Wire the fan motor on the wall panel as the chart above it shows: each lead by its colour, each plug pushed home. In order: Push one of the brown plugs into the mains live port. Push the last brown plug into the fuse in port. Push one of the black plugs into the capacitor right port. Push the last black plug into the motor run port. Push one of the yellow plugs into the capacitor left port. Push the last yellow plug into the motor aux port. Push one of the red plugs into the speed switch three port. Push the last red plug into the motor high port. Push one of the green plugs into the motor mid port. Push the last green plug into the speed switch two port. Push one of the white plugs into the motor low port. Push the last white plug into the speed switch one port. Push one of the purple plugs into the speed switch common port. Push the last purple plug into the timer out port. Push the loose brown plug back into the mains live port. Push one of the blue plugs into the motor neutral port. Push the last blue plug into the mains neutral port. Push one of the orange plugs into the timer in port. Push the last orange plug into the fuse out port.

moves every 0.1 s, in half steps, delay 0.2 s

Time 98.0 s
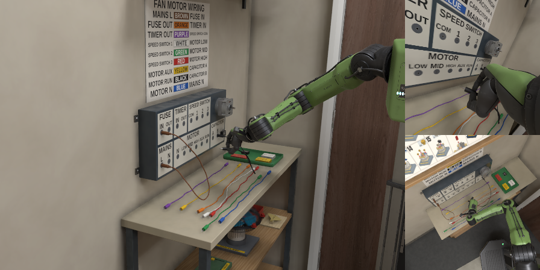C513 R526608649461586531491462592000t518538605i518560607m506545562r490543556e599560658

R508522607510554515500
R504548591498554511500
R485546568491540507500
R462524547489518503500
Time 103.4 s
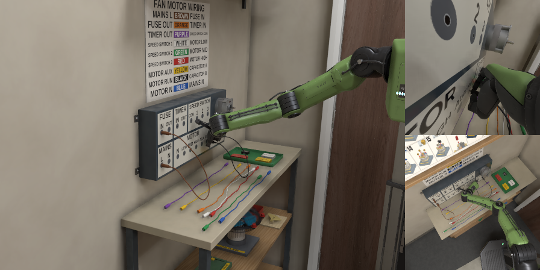C513 R507614687471585543536468588004t515535605i518563608m506545562r490543555e586561646

R530498492507500497500t502497500m500498508r500498506
R535498493507500497500t502504500i501495500m500500507r500499506
R524498496504500498500
R513496498t501504501i501495500
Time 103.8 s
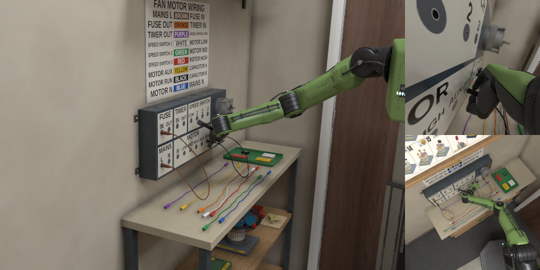C513 R511614687472584546535465587006t517532606i518563608m506543571r490540562e587561648

R507496500500500500500t500499499i500498499m500500501
Rt501507495i502491494m500500498r500501498
Rt502515490i503485489m500500497r500500497
Rt502518489i503483489m500500497r500500497
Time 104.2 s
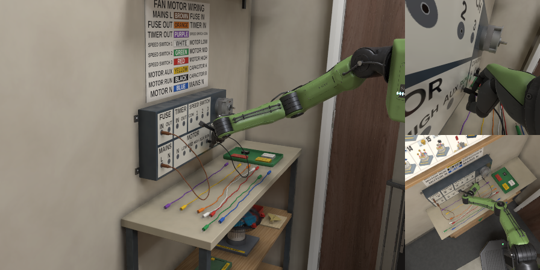C513 R512614686472584546535464586001t518535606i519558607m506544574r490540565e588562649

Rt502517490i503482489m500500497r500500497
R505494499t502517490m500500497r500500497
R500496500497500501500t502518490m500500497r500500497
R495496504496500502500m500500497r500501497
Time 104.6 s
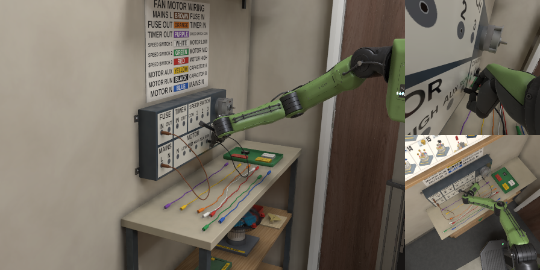C513 R512614687472584547535464586000t518537605i519557607m506544569r490540561e588562649

R490496505496498502500
R486496508496498502500i504482488m500500497r500501498
R483498509496498502500
R483498509496498502500m500500497r500501498
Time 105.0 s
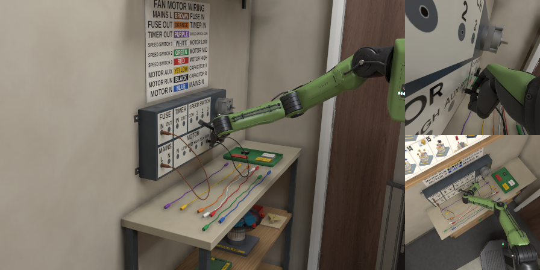C513 R511613687471585545536466587000t514537605i518557608m506544566r490541558e587562647

R486498508
R492498505
R499498502501498498500
R502498501
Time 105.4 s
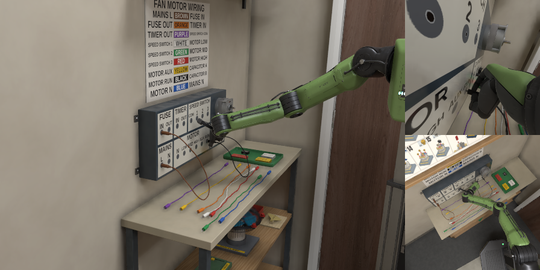C513 R509614687471585544536468587000t513538604i518557608m506544563r490542556e586561647

R502498501
hold
hold
R502498501t503510495i502489494m500501500
Rt500501500i500499500m500501500
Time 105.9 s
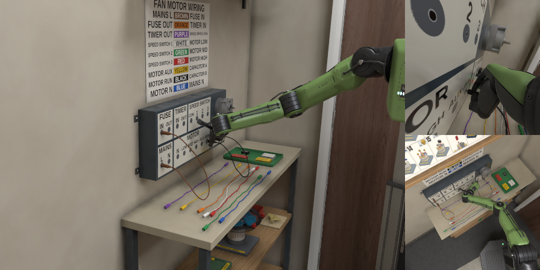C513 R510614687471585544536467587000t514537605i518557608m506544563r490542556e587561647

Rt500499500i500501500m500499500
Rt500497500i500503500m500499500
Rt500496500i499504500
R507498500500500500500t501494501i499506500m500500502r500499502
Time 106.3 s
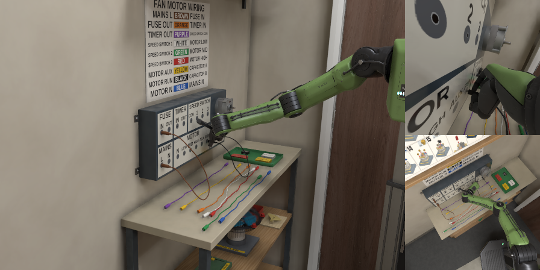C513 R509613687471585544536467587000t513536605i518559608m506544563r490542556e586561647

Rt503494502m500500506r500499505
Rt503497501r500498506
R517494494503500499500t503499501m500500506r500499506
R533494487508500495500i500499499m500500506r500499505
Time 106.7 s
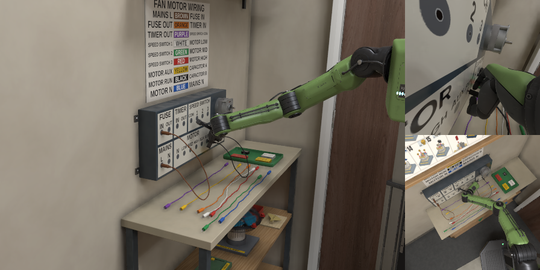C513 R509614688471585544536467587010t515530606i517565608m506543567r490541559e586561647

R538494483509500496500t501500500
R527496490r500500502
hold
hold
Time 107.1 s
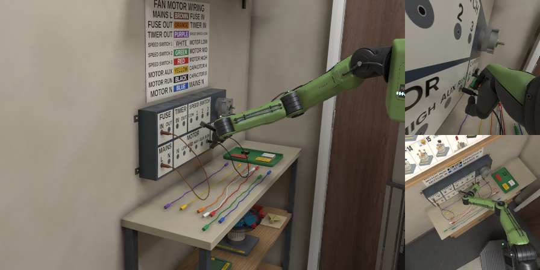C513 R513613685472583548535462586010t517529606i518564607m507543574r490540565e589562649

hold
hold
R501498503497500501500
R494500506t500504500i500496500
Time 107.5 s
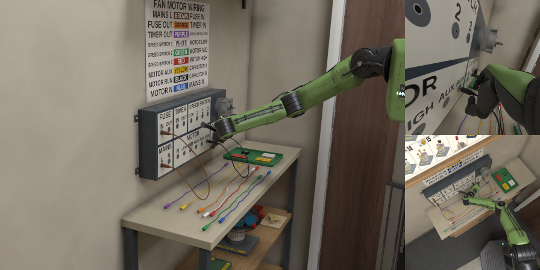C513 R514613685473583548535462586010t517529606i518564607m507543574r490540566e589562650

R498500503497500501500t500505500
R502498501i500496500
Ri500495500
Rt500501500
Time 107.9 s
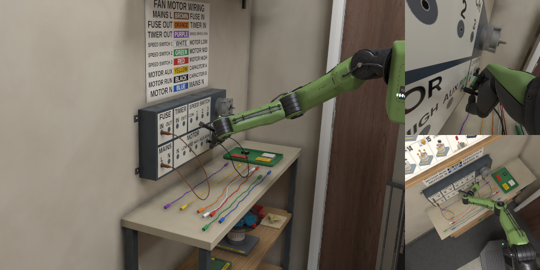C513 R512614686473584547535463586004t517533606i518561608m507543574r490540566e588563649

Ri500500501
Rt501505496i501494496m500500499r500500499
Rt502513492i503487492m500500497r500500497
Rt502518489i504482488
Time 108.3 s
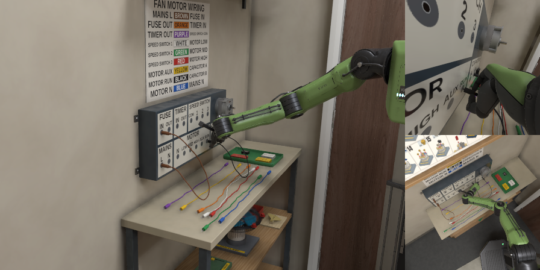C513 R512614686472584547535463586002t517534607i518559608m507543574r490540566e588562649

R508494498t502516490m500500497r500500497
R507494497t502517490i503482488m500500497r500500497
R503494499497498501500m500500497
R496494502496498502500i504482488m500500497r500500497
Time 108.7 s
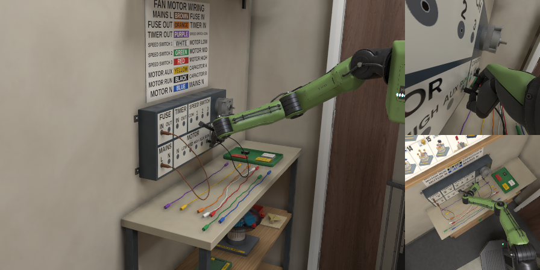C513 R512614686473584547535463586000t518537605i519557607m507543570r490540562e588562649

R492494505495500504500m500500497
R487498506496500502500m500500497r500501497
R483498509496498502500
R482498510496498502500t504517490m500501498r500501498
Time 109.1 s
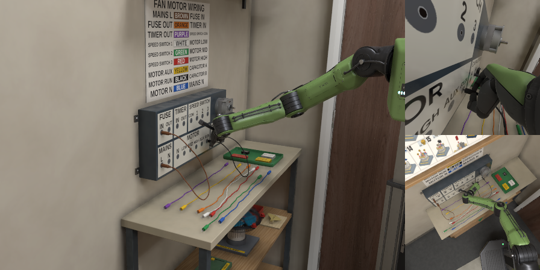C513 R511614687471585545536466587000t516537604i518557607m507543566r490541558e587561647

R486498508
hold
R496498502m500501499r500502499
R503498499501498498500
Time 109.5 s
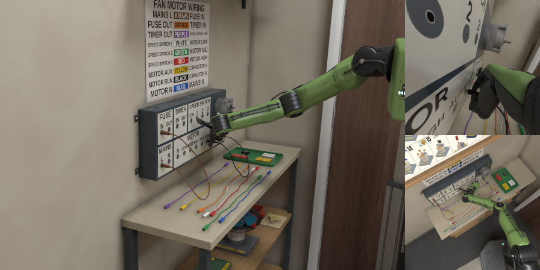C513 R509614688470585543536468587000t514537604i518557607m507544564r490542557e586561647

hold
hold
hold
Rt503509496i502490495
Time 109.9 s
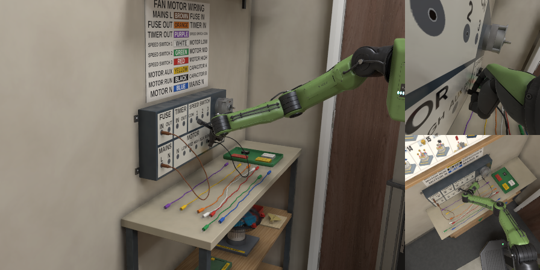C513 R509614687471585544536467587000t514537604i518557608m507545563r490543556e587561647

Rt500500499i500499500
Rt500498500i500501500
Rt500497501i500503500
Rt500496502i500504500
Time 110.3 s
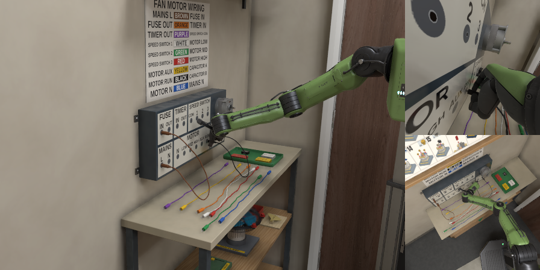C513 R509613687471585544536467587000t514536604i518558608m507545563r490543556e586561647

Rt501494501i499505500m500499503r500499502
Rt502496501i499505500m500498507r500499505
Rt503498501i500502500m500498507r500499505
R520494493504500498500m500500506r500499505
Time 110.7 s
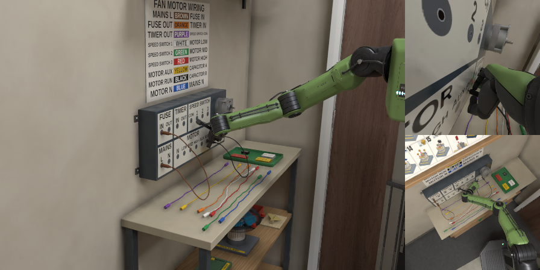C513 R508614688471585544535467588009t515530606i518564608m507544566r490542558e586561647

R534494486509500496500m500500504r500499505
R537494485509500496500m500500503r500499504
R526496492t501499500r500499503
hold
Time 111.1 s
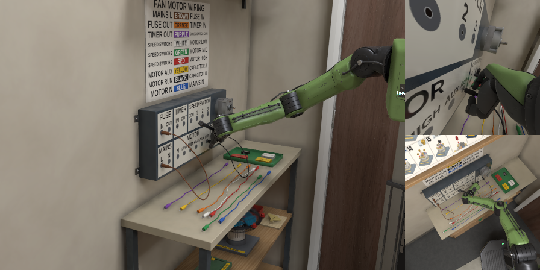C513 R512614686472584547535463586009t517530607i518564608m507543573r490541564e588561648

hold
Rm500500501
R505496499
hold
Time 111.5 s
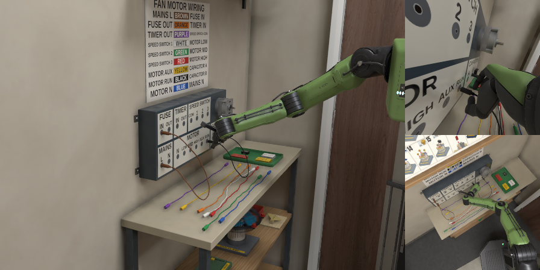C513 R514613685473583548535462586010t518529607i518564608m507543574r490540566e589561650

hold
R508498498
R509500501t500504500i500496500
R509500501t500505500i500495500
Ri500495500
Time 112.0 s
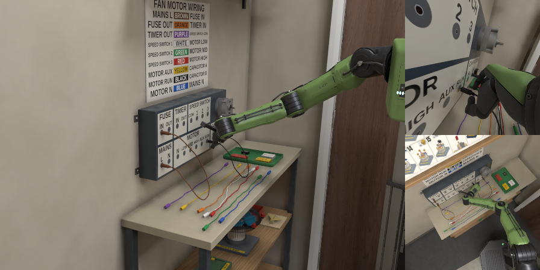C513 R514613685473584548535462586009t518529607i518564608m507543574r490540566e589561649

Ri501495500
Rt500502500i501495500
Ri501495500
Rt500503500i500495500
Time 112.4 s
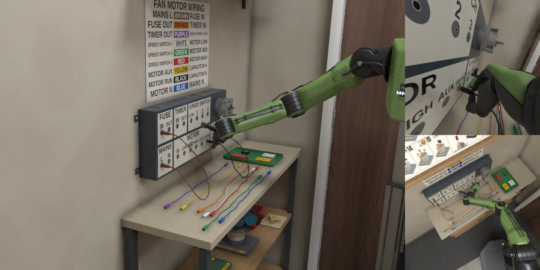C513 R514614686473583548535462586002t518534607i518559608m507543574r490540566e590562650

Rt500501498i500497498
Rt501508495i502492494m500500497r500500498
Rt502514490i503486489r500500497
Rt502516491i503484490m500500497
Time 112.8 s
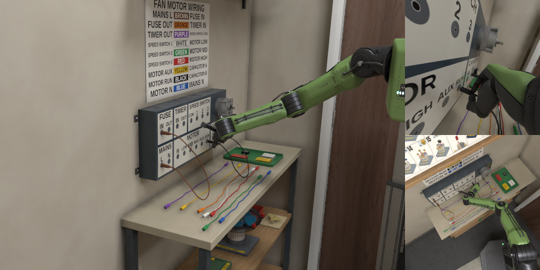C513 R514614686473583548535462586000t518535607i519555609m507543574r490540566e590562650

Rt501517491i502483489m500500497r500500497
R504494498t501515491i503484489m500500497r500500497
R500494500t501512493i503486491m500500497
R493494503497500501500t501514492i503484489m500500497r500500497
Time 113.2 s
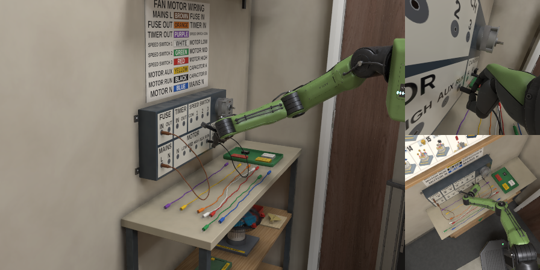C513 R514614686473583548535462586000t518537606i519555609m507543570r490541562e590562650

R489496507496500502500t502516491i504482488m500500497
R485496510496500502500t503518489i505481486m500500497r500501497
R480498509496498502500t503519488i505479485m500500497
R482498510496498502500t503520487m500501498
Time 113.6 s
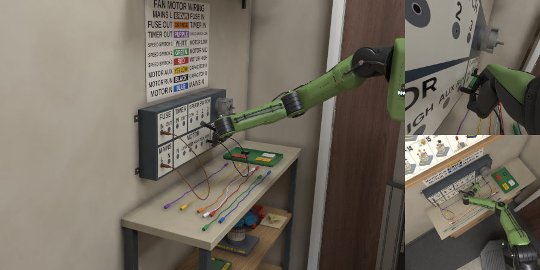C513 R513613686473584547535464586000t517537606i519555609m507543566r490541558e588562648

Rm500501498r500501499
R484496507
R488498504
R492498502501500498500
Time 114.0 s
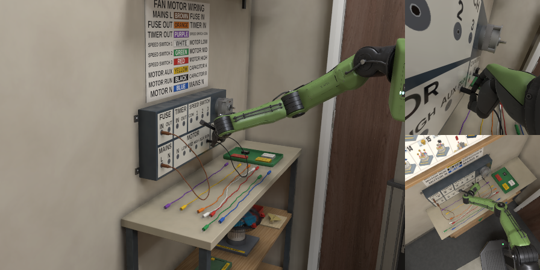C513 R512613686471585545536466587000t516537606i519555609m507544563r490542557e588562648

hold
R492498502500498500500
hold
hold
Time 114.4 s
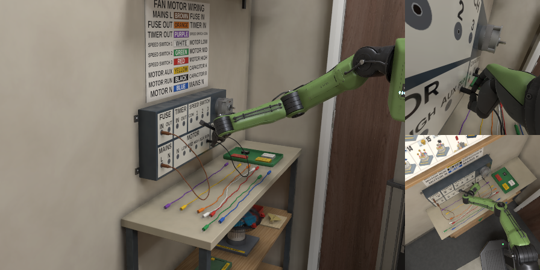C513 R512614686473584546536465586000t516537606i519555609m507544563r490542556e588562648

hold
R492496502500498500500
hold
R495496501
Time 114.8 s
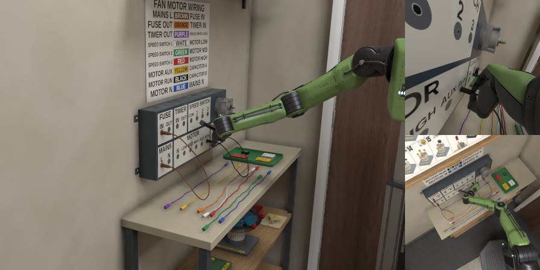C513 R512614686472584546536465586000t516537606i519555609m507544563r490542556e588562648

R501496498501500498500
R510498495504500498500t504520487i505479484m500501500r500501499
R510498495t503515490i504484488m500500502r500500501
R510496495t501504497i501497495m500499506r500499505
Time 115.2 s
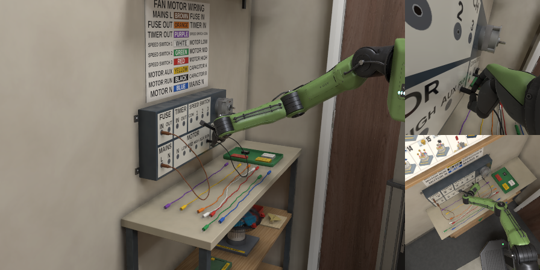C513 R513613686472584546536464586000t517537606i519555609m507544563r490542556e588562648

Rt499495501i499507498m500497509r500499507
Rt499493501i499509499m499500509r500500507
Rt499492501i499508500r500499505
Rt500496500i500503500m500501502
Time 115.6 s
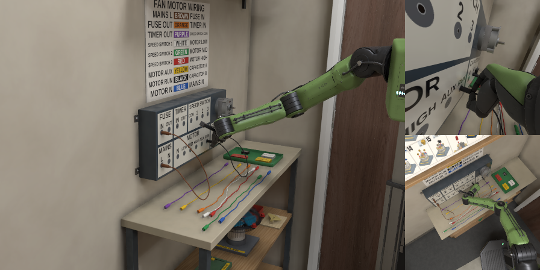C513 R513614685473584547535463586000t518536606i518558607m507542570r490542562e589561649

Rt500499500m500500501r500499502
R509496501t500498500i500502500
R518486490504502500500
R531474479508504498500
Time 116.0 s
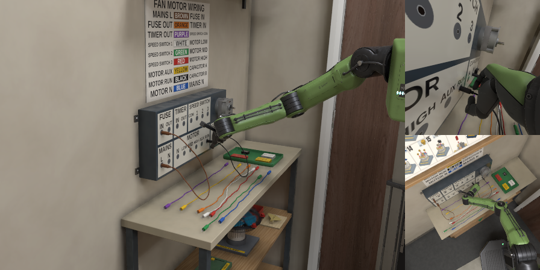C513 R513614685473584547535463586009t518530607i518564607m506544574r490541566e589561649

R542472474511506497500
R547476472511508497500
R549484473511504497500
R547490477510498495500
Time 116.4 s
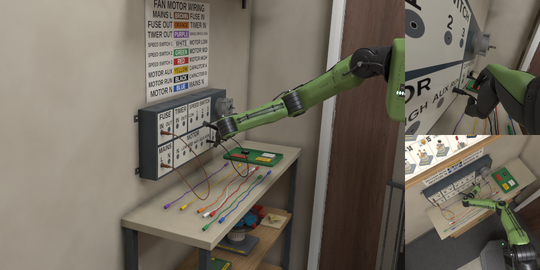C513 R518610682475581552537458583011t518528606i518566608m506543574r490541566e591561651

R537486492514486485500
R528480508518474474500
R533480522524470461500
R542486535526472453500
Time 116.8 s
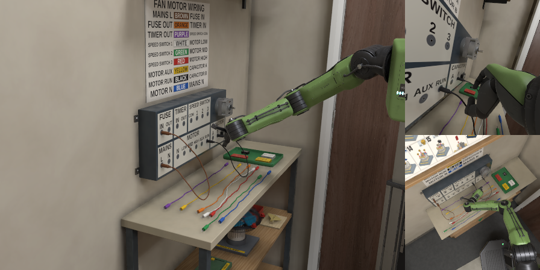C513 R526607678477578559532449580012t518528607i518566608m506543574r490541566e595559656

R549498550529480448500
R551506566529486445500
R551512578525490443500
R553512583522492443500
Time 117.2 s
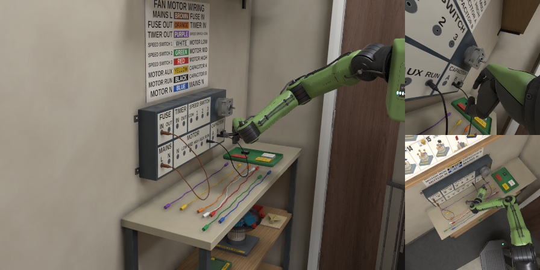C513 R536605688493570571492429569012t518528607i518566608m506543574r490541566e599549665

R549510574517494452500
R539506559512496461500
R524500533506498478500
R510496511501500491500
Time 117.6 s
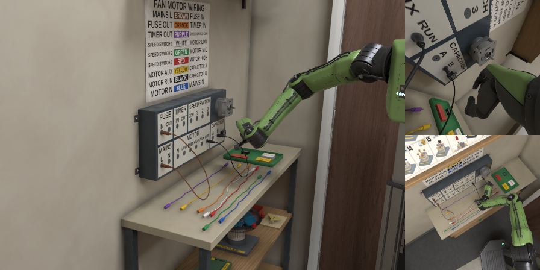C513 R546607703512558580463428558012t518528607i518566608m506543574r490541566e602545668

hold
hold
R505492499499500502500
B500500491
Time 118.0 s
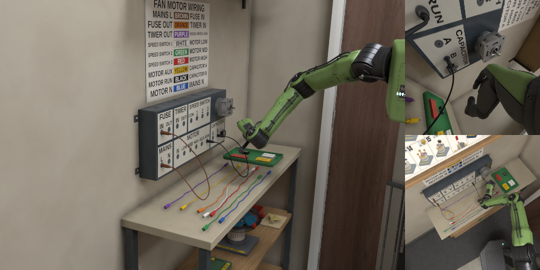C513 R549608708517554582454430555012t518528607i518566608m506543574r490541566e603545668

B500500479
R509494501 B500500470
B500500476
hold
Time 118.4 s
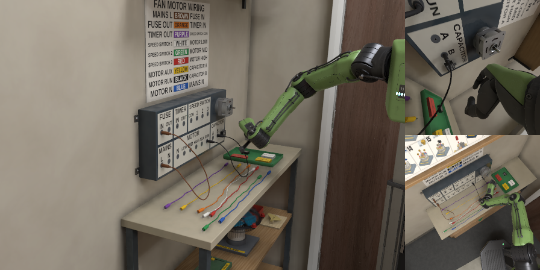C513 R554608712520554582457430557012t518528607i518566608m506543574r490541566e608545672

R500492496
hold
hold
hold
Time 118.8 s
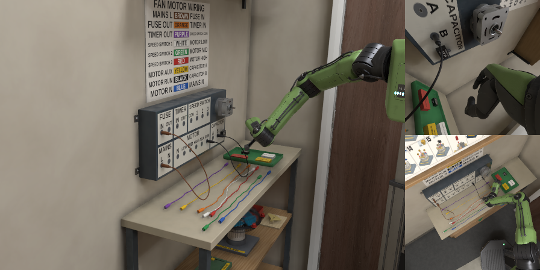C513 R558608717522555581459430559012t518528607i518566608m506543574r490541566e609545674

hold
R505496499500500500500
R504508498e500516500
R504526498e500534500
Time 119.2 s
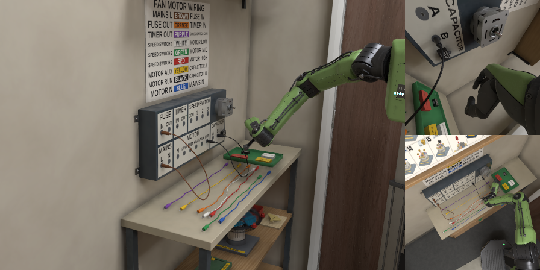C513 R558608716522555581459430559012t518528607i518566608m506543574r490541566e609545673

R503540499e501546498
R503546499e501550498
R504544498e501550498
R504536498e498546499
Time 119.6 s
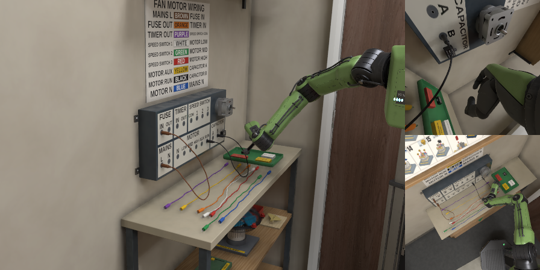C513 R558614716522555581459430559012t518528607i518566608m506543574r490541566e609551673

R504520498e498532499
hold
R505494499
hold
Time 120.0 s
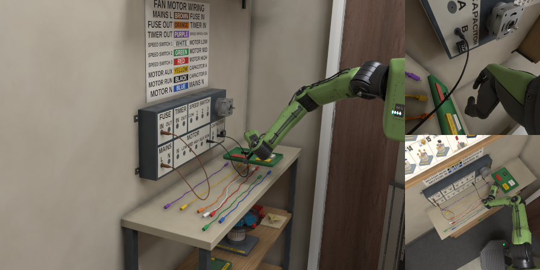C513 R558623716522554581459430558012t518528607i518566608m506543574r490541566e609560673

hold
hold
R509504524499496486500
R512514547498490468500
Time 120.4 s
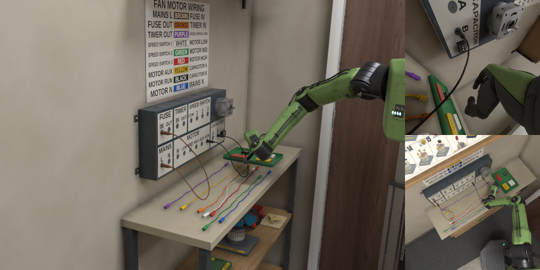C513 R558623716522555581459430559012t518528607i518566608m506543574r490541566e609560673

R498520546493482454500
R480526530487476443500
R465530512486474438500
R458532500485472440500
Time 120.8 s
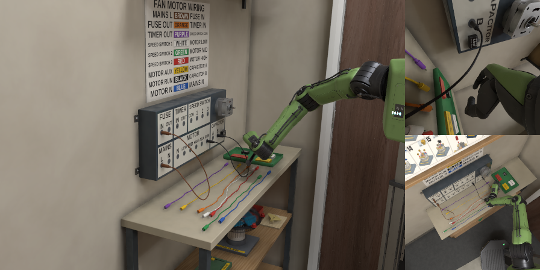C513 R559626724528551581441442557012t518528607i518566608m506543574r490541566e610559674

R457530490486474445500
R460530485486478454500
R472538485484484472500
R487542490482490487500
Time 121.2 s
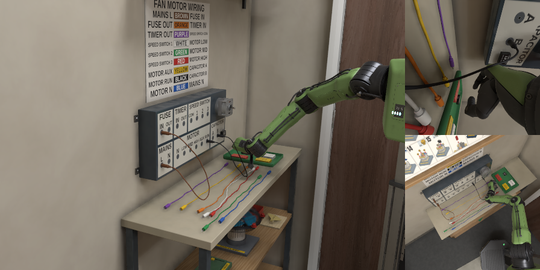C513 R550634725534546582414481547012t518528607i518566608m506543574r490541566e609562672

R499526495489494496500
hold
hold
hold
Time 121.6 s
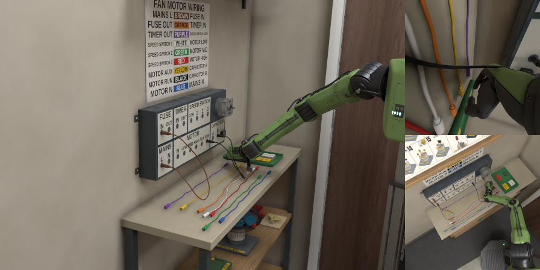C513 R545643724534550579409498540012t518528607i518566608m506543574r490541566e609569669

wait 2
R504492498
R503488499
R500486500
R500486500
